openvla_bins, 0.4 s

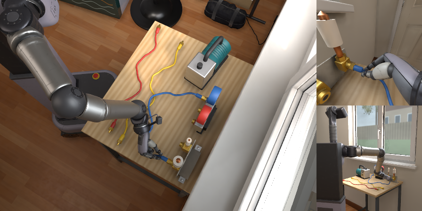R 1 191 1044, 68 54 50, -49 84 -24, 0, tips 13 31 106, 13 47 106, 6 38 53, -8 36 47. Base. Camera 1101, -2 -34 -94

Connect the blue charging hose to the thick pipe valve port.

122 126 128 128 128 128 0 127 125 132 127 131 132 128 128 128 128 128 127 128 128 128
